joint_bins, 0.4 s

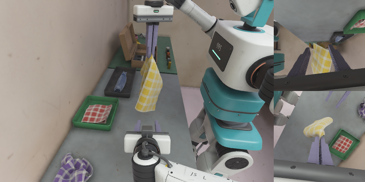R joints 119 3 -85 72 119 -102 -40, 412 48 392, -2 6 -100, 92 40 0, 3. L joints 81 79 -102 101 -25 60 86, 395 213 176, 1 -90 -44, 100 5 -8, 56. Torso joints 387. Base. Camera 408 623 624, 7 -81 -58, -99 -12 4

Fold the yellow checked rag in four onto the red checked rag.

123 123 132 117 122 120 67 11 127 130 128 131 135 129 137 111 129 128 128 128
